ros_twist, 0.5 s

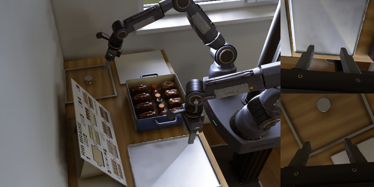R 631 -343 1008, 32 -12 -94, -36 -93 0, 68. L 392 228 1053, 0 0 -100, -1 -100 0, 53. Base. Camera 729 889 1946, -16 -71 -68, -98 22 0

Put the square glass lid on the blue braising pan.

right_twist: {linear: {x: 0.141, y: -0.071, z: -0.106}, angular: {x: -0.03, y: -0.19, z: 0.64}}
right_gripper: {position: 0.068}
left_twist: {linear: {x: 0.000, y: -0.001, z: 0.000}, angular: {x: 0.00, y: 0.00, z: 0.00}}
left_gripper: {position: 0.053}
cmd_vel: {linear: {x: 0.000, y: 0.000}, angular: {z: 0.000}}
